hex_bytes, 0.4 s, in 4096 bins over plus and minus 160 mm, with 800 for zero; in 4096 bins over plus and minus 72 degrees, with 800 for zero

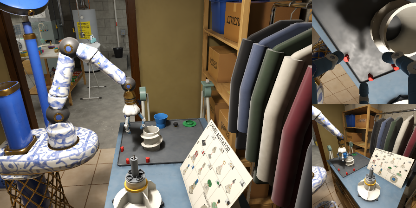R -151 657 1216, 2 100 1, 58 -1 -81, 73, tips 0 -47 147, 38 22 147, -38 21 147. Base. Camera 803, -2 39 92, 100 4 0

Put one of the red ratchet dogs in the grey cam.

56C6CEB4E7FE7F796BB8D8008C480175E7AA80189C7AA802800800800
